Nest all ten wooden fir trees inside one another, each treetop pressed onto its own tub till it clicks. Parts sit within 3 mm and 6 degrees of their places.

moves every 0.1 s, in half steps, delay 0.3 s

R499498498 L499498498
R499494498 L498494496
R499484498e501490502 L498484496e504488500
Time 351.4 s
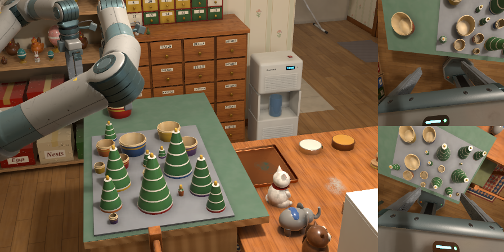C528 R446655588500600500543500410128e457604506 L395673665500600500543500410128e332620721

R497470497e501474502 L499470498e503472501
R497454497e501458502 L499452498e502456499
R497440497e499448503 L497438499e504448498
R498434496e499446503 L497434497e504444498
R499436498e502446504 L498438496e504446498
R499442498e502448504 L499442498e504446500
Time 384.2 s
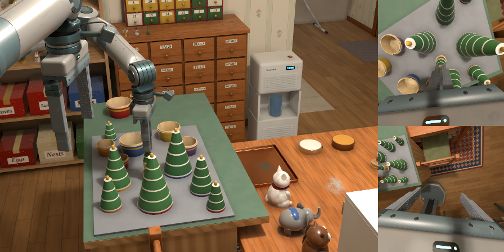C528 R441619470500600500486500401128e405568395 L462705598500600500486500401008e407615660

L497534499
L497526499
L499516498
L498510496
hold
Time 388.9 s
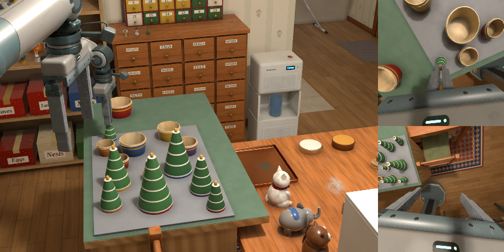C528 R441619470500600500486500401128e405568395 L419717669500600500486500401008e341616680

L515432469e502506499
L525410453
L535402433
L546404413
L558416396
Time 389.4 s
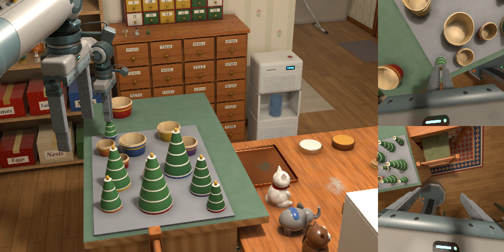C528 R441619470500600500486500401128e405568395 L420711666500600500486500401008e340616680

L566434384
L571450377500500500500
L576466373
L578476372
L579486369
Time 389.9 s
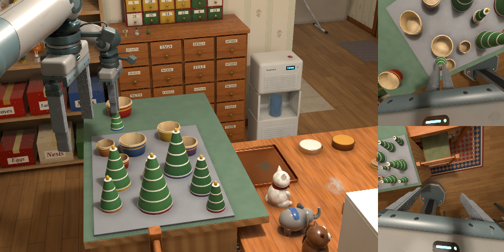C528 R442619470500600500486500401128e405568395 L433693646500600500486500401008e355615679

L578492368e646490459
Re501498502 L578498368e646488449
L578502372e641488442
L574506378e634492437
L565506393e615496439
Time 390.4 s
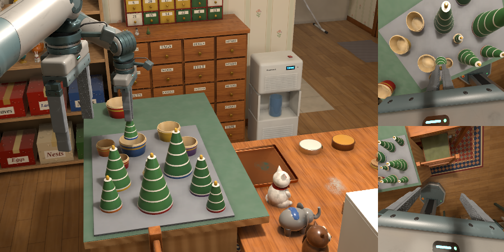C528 R442619470500600500486500401128e405568395 L447690623500600501486500401008e377614675

L550508413e593498444
L534508440
L517502466
hold
L499498494
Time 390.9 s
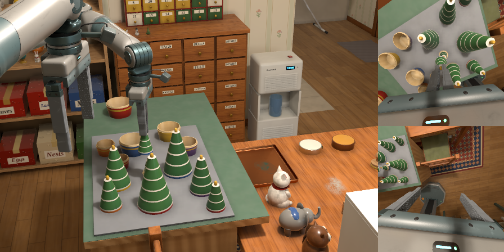C528 R442619470500600500486500401128e405567395 L461692601499600500486500401008e402612663

hold
hold
hold
hold
L497516499
L497534499
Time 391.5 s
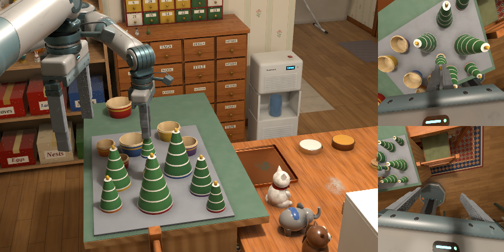C528 R441619470500600500486500401128e405567395 L462693598500600500486500401008e406612661

L497558499
L497568499
L497568499
L497558499
L497544499
L497532499
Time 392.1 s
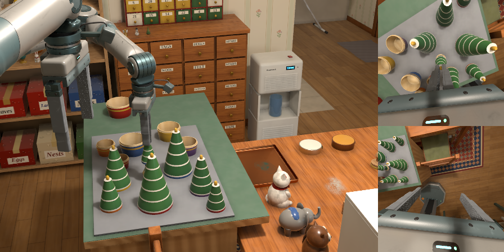C528 R441619470500600500486500401128e405567395 L462700598500600500486500401008e407615660

L499524498
L499520498
L497518499
L497522499
hold
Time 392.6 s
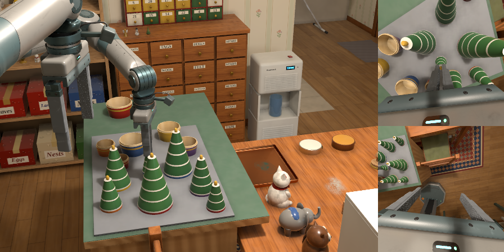C528 R441619470500600500486500401128e405567395 L462710598500600500486500401008e408619659

L498522501
hold
hold
L486494508
L476468515e479480516
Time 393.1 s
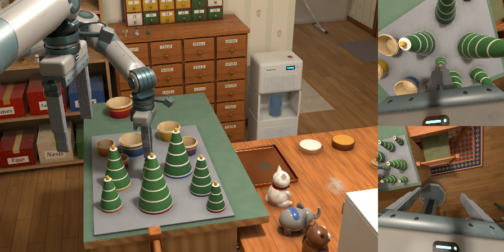C528 R441619470500600500486500401128e405568395 L463711598501600500486500401008e408619659

L463446526
L452426531
L440424538
L432432544
L428448548
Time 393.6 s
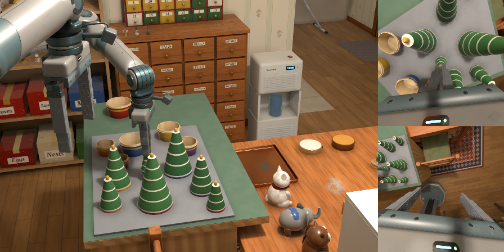C528 R442619470500600500486500401128e405568395 L461708600500600500486500401008e405617661

L426466554
L424488555
L424504555
L433516546
L446518536
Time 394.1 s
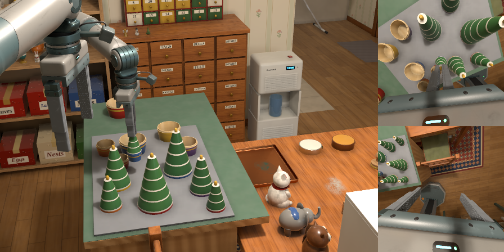C528 R441619470500600500486500401128e405567395 L448696609501600500486500401008e389614670

L465514520
hold
hold
hold
hold
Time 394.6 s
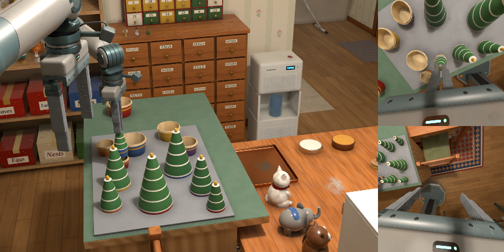C528 R441619470500600500486500401128e405568395 L436698618500600500486500401008e375615676

hold
L497514499
L497532499
L497546499
L497548499
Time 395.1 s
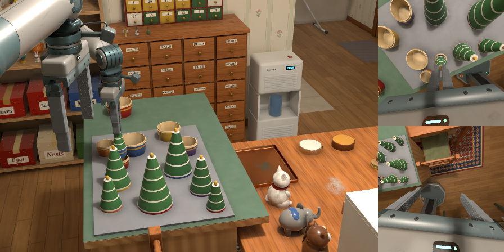C528 R441619470500600500486500401128e405568395 L435699619500600500486500401008e374615676

L497540499
L497528499
L497518499
L497510499
L497506499
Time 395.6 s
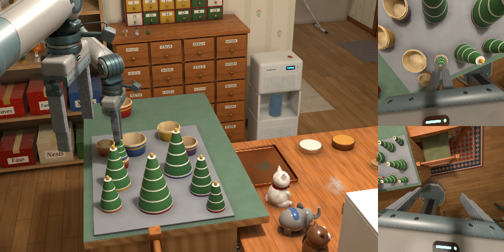C528 R442619470500600500486500401128e405568395 L435707619500600500486500401008e376616675

hold
hold
hold
L499498498500500500521
hold
hold
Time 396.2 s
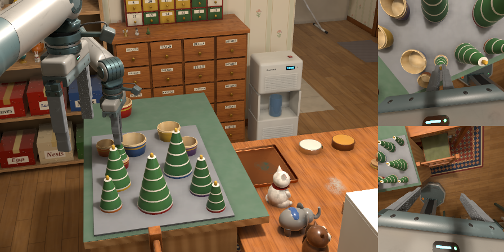C528 R441619470500600500486500401128e405568395 L435710619500600500486500401008e376617675

hold
L500488496
L508468488
L519452480
L534444469
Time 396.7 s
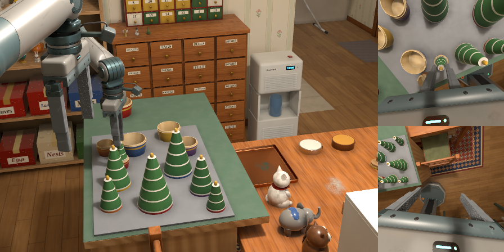C528 R442619470500600500486500401128e405568395 L435710619500600500486500401029e376617675

L550446455e567486478
L563452445
L577460434
L587468425
L596476417
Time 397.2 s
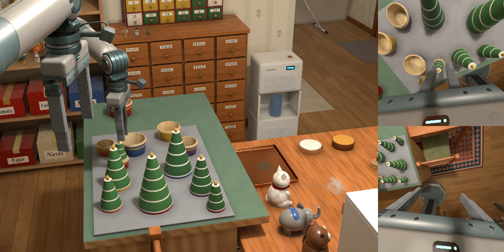C528 R441619470500600500486500401128e405568395 L441701614500600500486500401029e381616673

L602482411
L607486407e625492417
L613490405e621494409
L614494404e617496400
L617500405e610500395
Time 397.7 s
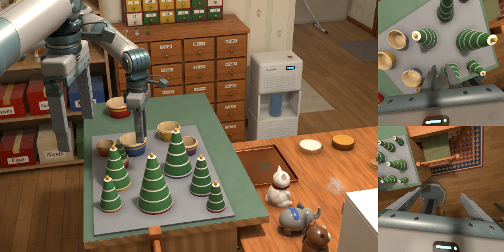C528 R442619470500600500486500401128e405567395 L462696597499600500486500401029e407614660

L617502405e604502391
L616506407e595506386
L611510412
L608514418
L602518425
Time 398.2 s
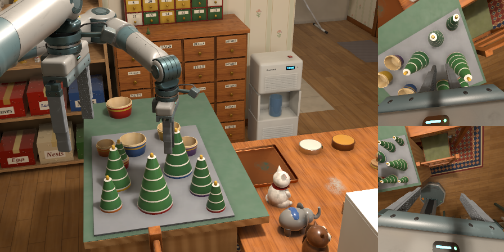C528 R442619470500600500486500401128e405567395 L483696580499600500486500401029e425613644

L595522433
L586526443
L575528453
L560534464e533524414
L546536475
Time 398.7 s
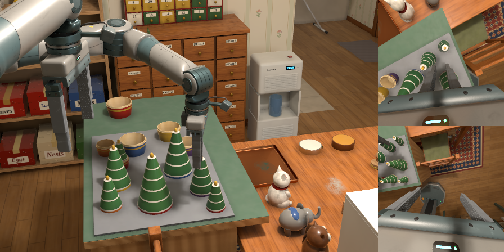C528 R442619470500600500486500401128e405567395 L505699564499600500486500401029e440616621

L528540485
L515544493
L504542498
L501532502
L498522501
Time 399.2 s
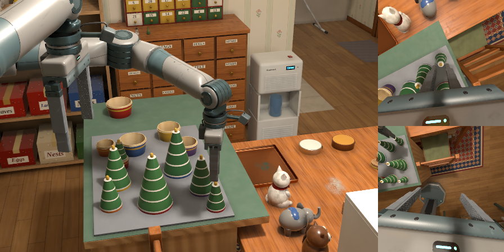C528 R441619470500600500486500401128e405567395 L515707557499600500486500401029e446621606

hold
hold
hold
hold
L497496499500500500471
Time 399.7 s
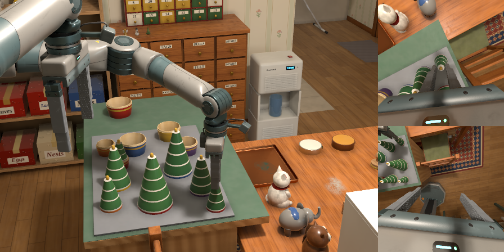C528 R441619470500600500486500401128e405567395 L516712557500600500486500401029e447625604

hold
hold
hold
L489488501
L474468501
L455446503
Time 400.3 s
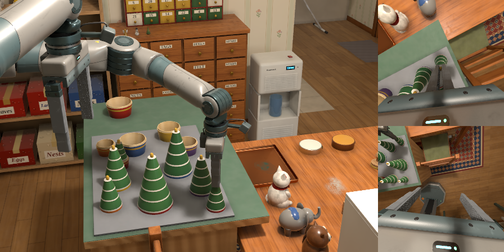C528 R441619470500600500486500401128e405567395 L516712557500600500486500401008e447625604

L436426505
L421414514e473448572
L410406528e467442581
L403406547
L400410565
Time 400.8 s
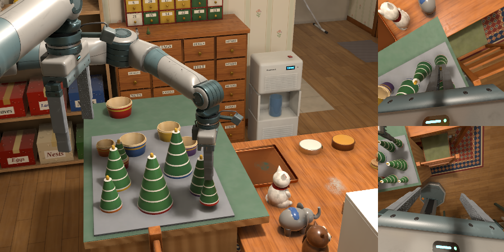C528 R442619470500600500486500401128e405567395 L509704558501600500486500401008e445621610

L400422583
L399434597
L398448604
L395460607e408482606
L391470607
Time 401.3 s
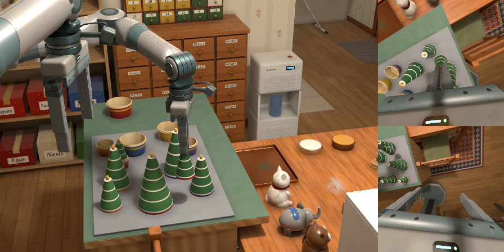C528 R441619470500600500486500401128e405567395 L491687569501600500486500401008e435610630

L385478603
L381486601
L378494598
L379498595
L378504593
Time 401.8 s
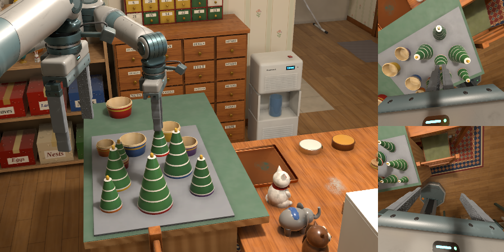C528 R441619470500600500486500401128e405568395 L471680590501600500486500401008e416607652

L382506589
L390510581
L405510567
L425512552
L450508534
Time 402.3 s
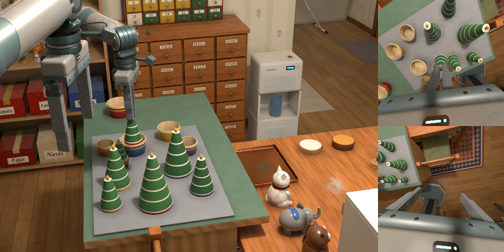C528 R441619470500600500486500401128e405568395 L447681610501600500486500401008e390610670

L471504518
hold
hold
L497498499
hold
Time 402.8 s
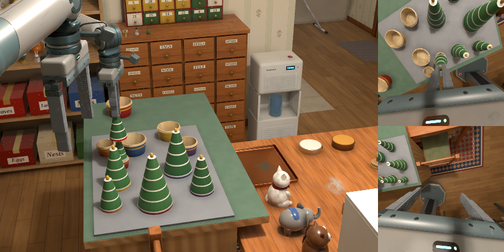C528 R441619470500600500486500401128e405568395 L436683618500600500486500401008e373613676

L497502499
L497522499
L497546499
L499572498
L497588499
L497588499
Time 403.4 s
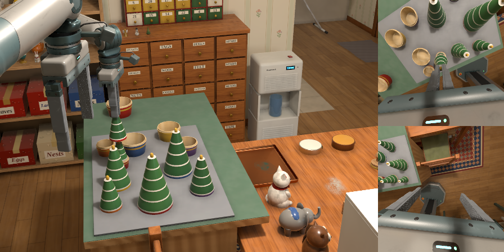C528 R441619470500600500486500401128e405568395 L435685619500600500486500401008e373614676

L497576499
L497554499e514504498
L497536499e512500497
L497526499e510498498
L497522499
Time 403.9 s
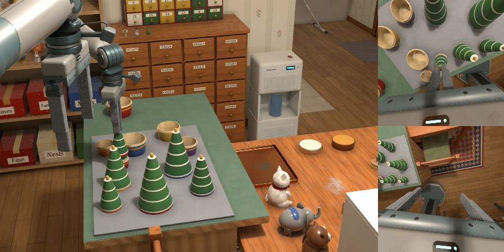C528 R442619470500600500486500401128e405568395 L436700619499600500486500401008e375616676

L497518499
L497522499
hold
hold
hold
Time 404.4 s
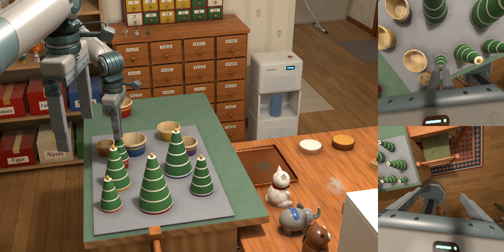C528 R441619470500600500486500401128e405567395 L436705619500600500486500401008e376615675

L485482507
L474446514
L458414528
L448396539
L439412554
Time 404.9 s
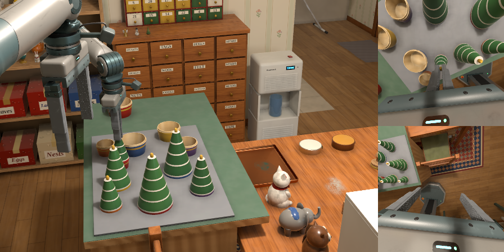C528 R442619470500600500486500401128e405568395 L435705619500600500486500401008e376616675

L439436568e398508512
L442470579
L449498585
L458520576
L469526562
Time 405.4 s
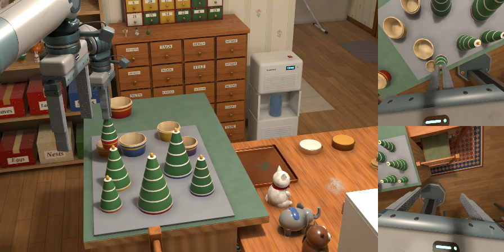C528 R441618470500600500486500401128e405567395 L425689629500600500486500401008e358615679

L483520539
hold
L496502506
hold
hold
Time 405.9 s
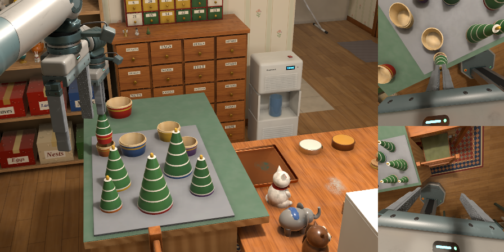C528 R441619470500600500486500401128e405568395 L419692642500600500486500401008e343617680

hold
L497516499
L497534499
L497550499
L499552498
L499542498
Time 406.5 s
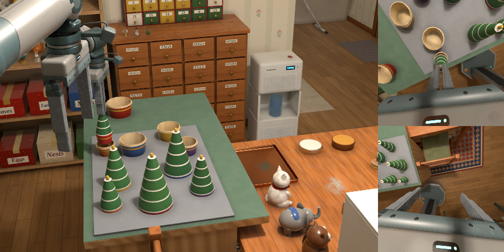C528 R441619470500600500486500401128e405568395 L419693643500600500486500401008e342617680

L499530498
L497518497
L497512497
hold
hold
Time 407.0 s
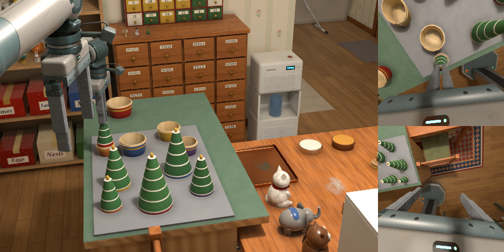C528 R442619470500600500486500401128e405568395 L419702643500600500486500401008e345616680

hold
hold
hold
L499498498501500497521
hold
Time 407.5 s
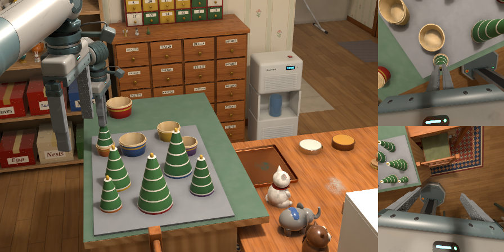C528 R442619470500600500486500401128e405568395 L419704643499600500486500401008e345616680

hold
L497498499500500500500
L498482490e506504499
L500456476e511504499
L505434454e520504500
L508428435e539498500
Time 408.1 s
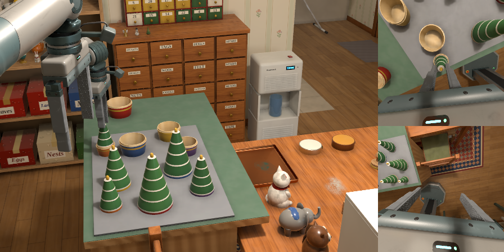C528 R442619470500600500486500401128e405568395 L419704643500600500486500401029e345616680

L511434414e560498497
L514446397
L517458384
L520468374
L520480366
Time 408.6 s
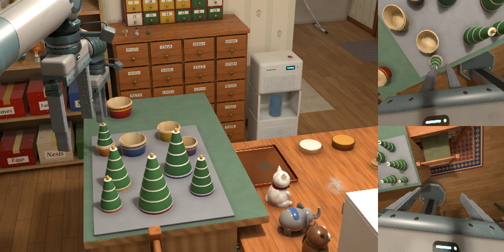C528 R441619470500600500486500401128e405568395 L420694634500600500486500401029e349616680

L521488358
L522498356
L523504353e663482439
L523514358
L523520362
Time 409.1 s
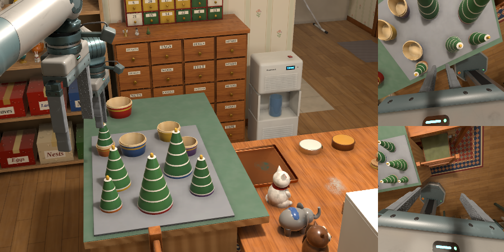C528 R442619470500600500486500401128e405568395 L425688610500600501486501401029e373614676

L522526369
L521532378
L521536392
L519540406e594516417
L516542424
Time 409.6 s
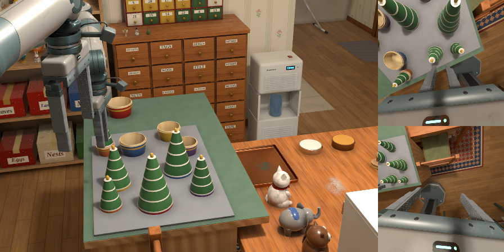C528 R442619470500600500486500401128e405567395 L430691582500600501486501401029e405612661

L511544442
L507546462
L502548479
L500542491
L498532496
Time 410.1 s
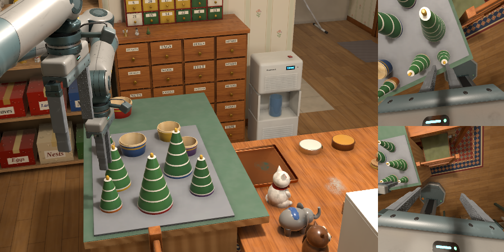C528 R442619470500600500486500401128e405568395 L434699564500600501486501401029e423615646

L497522499
hold
L497504499
hold
hold
